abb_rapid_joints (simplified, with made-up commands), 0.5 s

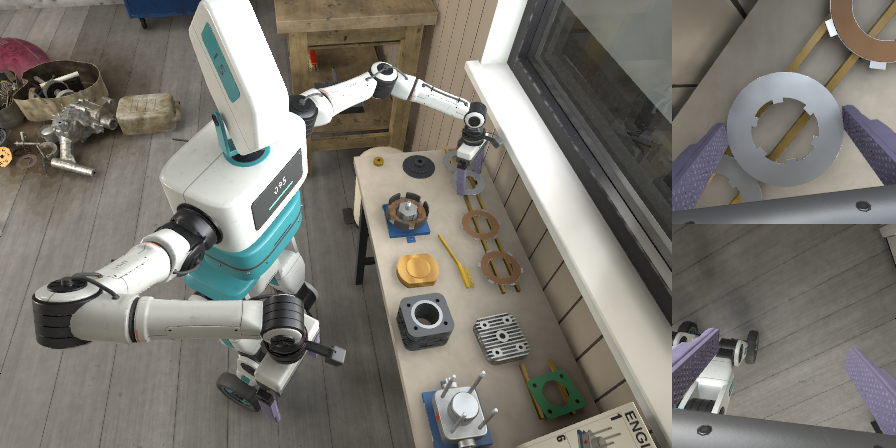R joints -15 128 26 110 -53 83 -148, 382 -335 305, 0 0 -100, 0 -100 0, 128. L joints 75 73 -88 63 95 -67 -20, 484 600 49, 17 -2 -98, -14 -99 0, 116. Torso joints 388. Base. Camera 593 -576 1188, -29 55 -79, 88 47 1
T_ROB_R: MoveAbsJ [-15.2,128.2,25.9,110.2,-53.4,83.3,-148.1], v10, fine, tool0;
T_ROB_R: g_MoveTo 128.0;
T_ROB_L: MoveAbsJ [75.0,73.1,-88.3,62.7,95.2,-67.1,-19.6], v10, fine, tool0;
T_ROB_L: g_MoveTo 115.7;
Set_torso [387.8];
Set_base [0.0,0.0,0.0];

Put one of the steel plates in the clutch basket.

T_ROB_L: MoveAbsJ [78.6,85.7,-85.4,96.2,86.6,-73.4,10.3], v300, fine, tool0;
T_ROB_L: g_MoveTo 105.7;
Set_base [0.1,-0.2,0.0];
